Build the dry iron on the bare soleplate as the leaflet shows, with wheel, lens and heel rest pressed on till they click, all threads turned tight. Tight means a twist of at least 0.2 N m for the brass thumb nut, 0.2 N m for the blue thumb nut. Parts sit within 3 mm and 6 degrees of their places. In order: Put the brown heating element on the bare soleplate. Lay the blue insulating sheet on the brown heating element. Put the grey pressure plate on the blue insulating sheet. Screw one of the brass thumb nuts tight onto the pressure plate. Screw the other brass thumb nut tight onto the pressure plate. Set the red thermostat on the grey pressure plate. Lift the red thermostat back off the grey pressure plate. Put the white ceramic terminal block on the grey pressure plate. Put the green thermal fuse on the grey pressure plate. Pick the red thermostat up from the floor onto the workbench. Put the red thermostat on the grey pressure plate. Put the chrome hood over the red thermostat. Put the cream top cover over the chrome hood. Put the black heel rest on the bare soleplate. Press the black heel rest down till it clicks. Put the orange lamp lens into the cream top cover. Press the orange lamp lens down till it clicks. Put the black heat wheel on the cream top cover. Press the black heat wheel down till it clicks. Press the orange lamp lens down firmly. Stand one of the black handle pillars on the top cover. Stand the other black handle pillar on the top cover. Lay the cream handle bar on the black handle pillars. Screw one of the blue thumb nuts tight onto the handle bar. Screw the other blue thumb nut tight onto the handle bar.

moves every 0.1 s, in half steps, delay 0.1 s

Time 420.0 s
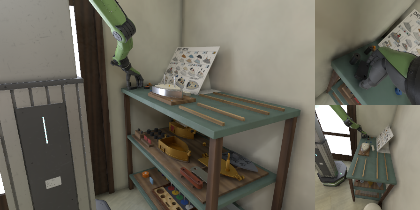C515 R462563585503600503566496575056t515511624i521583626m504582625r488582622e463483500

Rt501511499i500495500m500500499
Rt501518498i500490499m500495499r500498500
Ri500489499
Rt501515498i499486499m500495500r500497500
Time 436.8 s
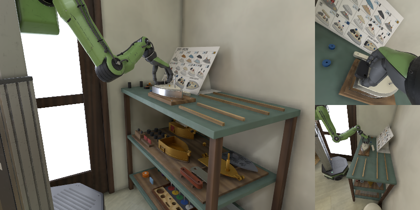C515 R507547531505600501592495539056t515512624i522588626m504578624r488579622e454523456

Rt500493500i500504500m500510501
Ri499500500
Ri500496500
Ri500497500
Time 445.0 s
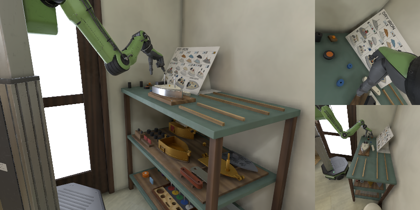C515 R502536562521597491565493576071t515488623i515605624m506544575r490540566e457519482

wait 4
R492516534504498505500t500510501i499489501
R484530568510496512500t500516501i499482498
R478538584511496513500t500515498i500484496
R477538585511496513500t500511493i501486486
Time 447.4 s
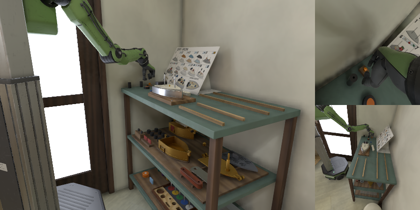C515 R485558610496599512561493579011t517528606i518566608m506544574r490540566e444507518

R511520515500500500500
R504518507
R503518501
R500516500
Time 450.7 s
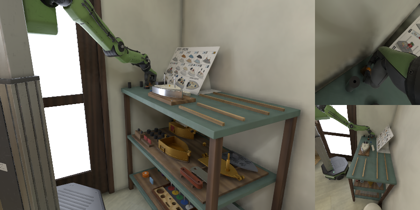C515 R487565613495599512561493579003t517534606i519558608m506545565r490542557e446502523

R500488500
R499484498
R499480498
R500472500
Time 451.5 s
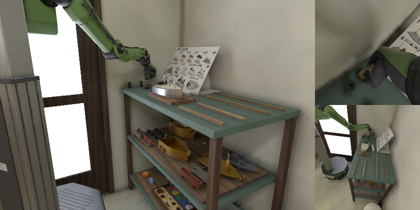C515 R485555612496599512561493579003t517534606i519558608m506545565r490542557e444508518

R472460477500496500500
R474468483
R476474489
R486484496
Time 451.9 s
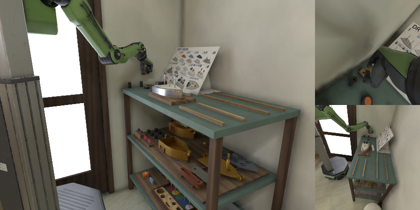C515 R480547608496599512559493580003t517534606i519558608m506545565r490542557e442511514

R494494500
hold
hold
R500500500500500500500
R500500500 B500500493
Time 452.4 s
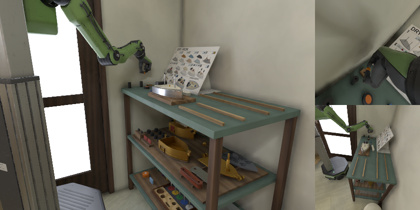C515 R478545607495599512559493581003t517534606i519558608m506545565r490542557e441512514

B500500480
B500500463
R503500497 B500500450
B500500440
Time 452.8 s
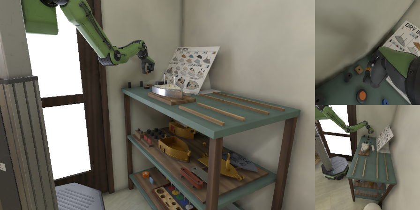C515 R489545599496599512565493576003t517534606i519558608m506545565r490542557e445512506

B500500433
R500500500t501502499i500495498 B500500428
B500500426
B500500427
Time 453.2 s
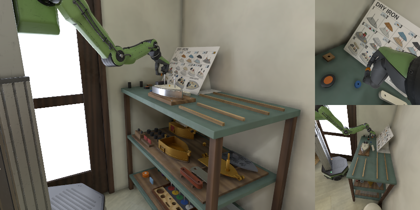C515 R514545571499599513579493561003t518534606i518558608m506545565r490542557e453512489

B500500432
B500500440
B500500450
B500500463
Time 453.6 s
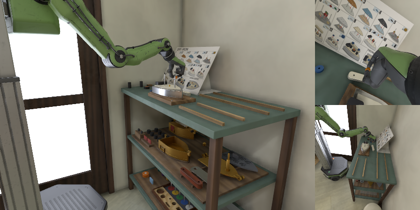C515 R532545541501599513589493545003t518534606i518558608m506545565r490542557e456512473

R498500501 B500500477
R499500503
R499500504
hold
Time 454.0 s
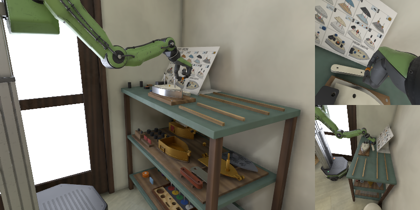C515 R536545531502599513592493539003t518534606i518558608m506545565r490542557e456512470

hold
hold
R499496498
R493484498
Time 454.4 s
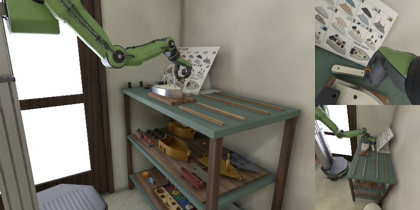C515 R536545532502599513591493540003t518534606i518558608m506545565r490542557e456512470

R484468497499500503500
R474452491497500503500
R466444486497498503500
R454450481
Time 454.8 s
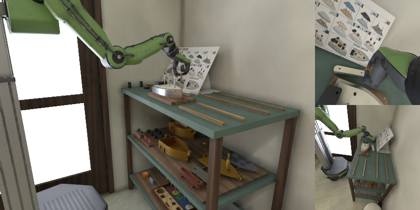C515 R533539531501599512591494540003t518534606i518558608m506545565r490542557e456513470

R447462479500498500500
R452488482502496499500
R462510487501496497500
R479514494
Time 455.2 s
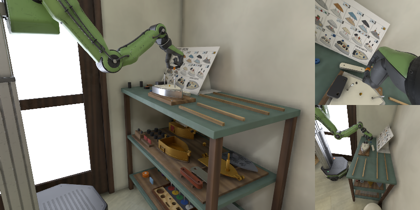C515 R522532526501599512591494542003t518534606i518558608m506545565r490542557e449519466

hold
hold
R498530501
R498556501
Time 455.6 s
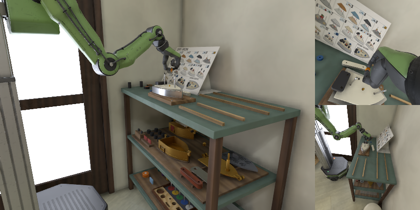C515 R520533526502599513590493543003t518534606i518558608m506545565r490542557e447520465

R498566501
R500556500500500500500
R500544500
R500530500
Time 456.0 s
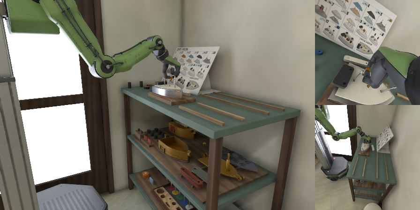C515 R520546526501599512590494543003t518534606i518558608m506545565r490542557e444522463

R500518500t499502499
R500512500500500500500
R500508500
R498506501
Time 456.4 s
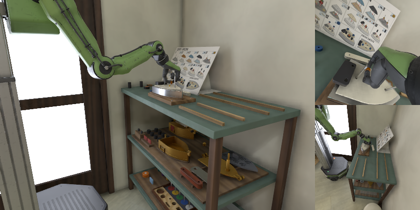C515 R520550526501599513590494543003t517534606i518558608m506545565r490542557e444522463

hold
hold
R500500500
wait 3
R502500499
R504498501
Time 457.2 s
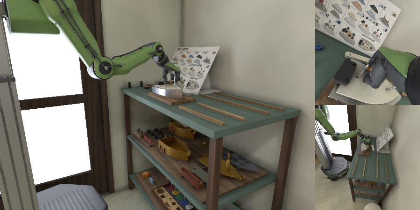C515 R520551526501599513590494543003t517534606i518558608m506545565r490542557e444522462

R503498501
hold
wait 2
R500502500
R500504500
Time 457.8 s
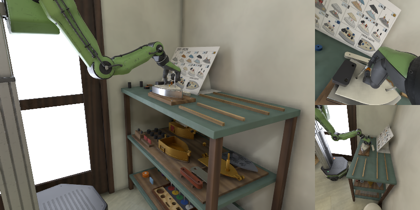C515 R520551526501599513590494543003t517534606i518558608m506545565r490542557e444522463

R497506499
R498506501
R500506500
hold
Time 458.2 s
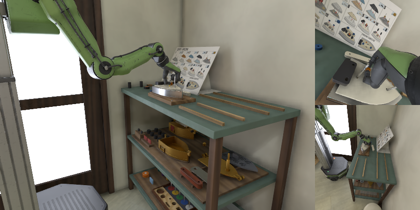C515 R520552526501599513590494543003t517534606i518558608m506545565r490542557e444522462

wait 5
R500502500
hold
hold
Rt500501499i501498499
Rt500500501i500499500
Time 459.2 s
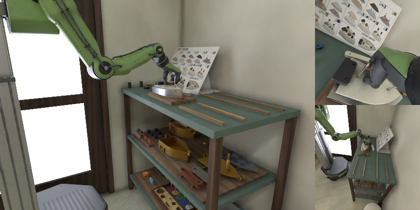C515 R520552526501599513590494543003t517534606i518558608m506545565r490542557e444522462

Rt500498500i500501500
Rt500497501i499503500
Rt500496500i499504500
R500500500t500495500i499507499m500499502r500499502
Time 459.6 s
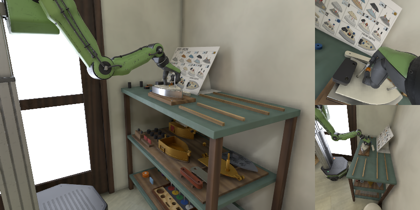C515 R520552526501599513590494543007t517531606i518561608m506545565r490542557e444522462

Rt500495500m500499505r500499505
Rt500496500i500503500m500500506r500499505
Rt500498500m500500506r500499506
Rm500500505
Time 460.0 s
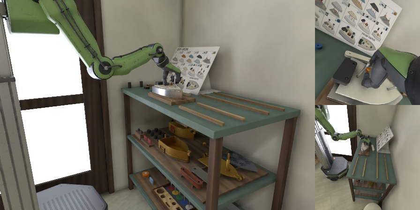C515 R520552526501599513590494543014t517526606i518566608m506544571r490541563e444522462

Rr500500503
Rt500500501
Rt500501500
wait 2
R500498500t500501500
R500494500
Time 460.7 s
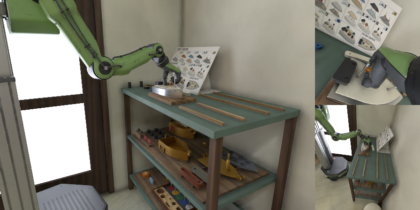C515 R520552526501599513590494543013t517527606i518566608m506544574r490541566e444522462

R500486500499500498500
R499482498
R489476493
R479472486
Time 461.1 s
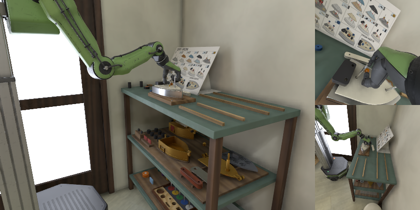C515 R520549525501599513590493543012t517527606i518566608m506544574r490541566e443523462

R473468481
R476464483
R484458490
R495456497
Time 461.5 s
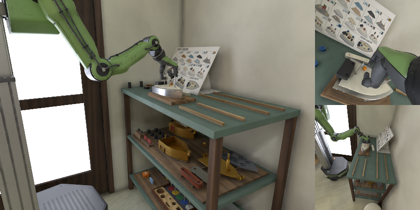C515 R515542522502599512590493543012t517527606i518566608m506544574r490541566e442524460

R501454502
R500456500
R500472500
hold
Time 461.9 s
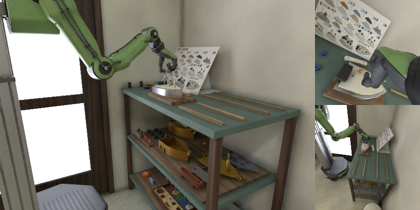C515 R515533522502599512590493543012t517527606i518566608m506544574r490541566e444522462

R500500500
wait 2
Rt501498504i499504505
Rt500488514i497516515
Rt501473517i497530516
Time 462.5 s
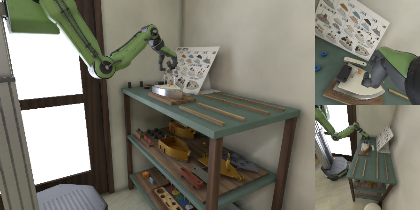C515 R515532522502599512590493543019t518524612i516572615m506544574r490541566e445522462

Rt498467512i499533509
Rt498474504
Rt497486500i501509499
Rt498494499
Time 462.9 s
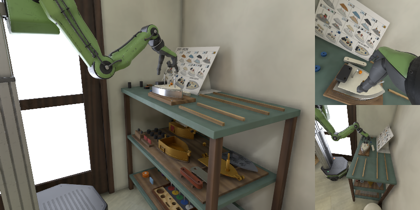C515 R515532522502599512590493543069t516490624i515605624m506544574r490541566e445522462

hold
R501502502498498501500t500505501i500497501
R501516504488492508500t500511501i500489501
R501530504477486514500t500515501i500488501
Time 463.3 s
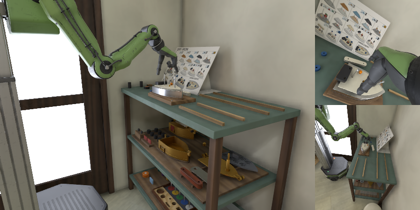C515 R515533522501599510590495544066t515491624i515602625m506544574r490541566e445522462

R502534506476484516500t500512500i500489500
R499532504480486515500t500511500i500490500
R499524503485488511500t500512500i500489500
R501518502488490508500t500512500i500489500
